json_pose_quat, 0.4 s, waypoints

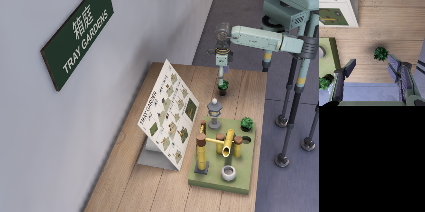R 615 101 996, 0 1 -100, -68 -73 -1, 83. Base. Camera 1395 1166 2091, -27 -67 -69, -88 46 -10
{"arm": {"position": [0.615, 0.101, 0.996], "rotation": [0.005, -0.930, 0.367, 0.003], "gripper": 0.083}, "base": [0.000, 0.000, 0.000]}

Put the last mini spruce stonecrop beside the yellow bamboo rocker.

{"arm": {"position": [0.609, 0.060, 0.979], "rotation": [0.000, -0.930, 0.367, 0.003]}}
